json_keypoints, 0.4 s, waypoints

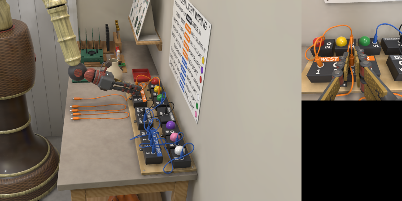R 616 -551 78, 92 -18 -35, -18 -98 2, 11. Base. Camera 179 -1851 831, 31 80 -51, 94 -34 5
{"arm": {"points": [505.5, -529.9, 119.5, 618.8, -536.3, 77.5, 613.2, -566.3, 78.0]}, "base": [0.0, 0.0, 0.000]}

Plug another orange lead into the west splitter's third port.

{"arm": {"points": [505.8, -529.5, 120.2, 620.4, -528.4, 78.0, 612.0, -573.2, 78.6]}, "base": [0.0, 0.2, 0.000]}
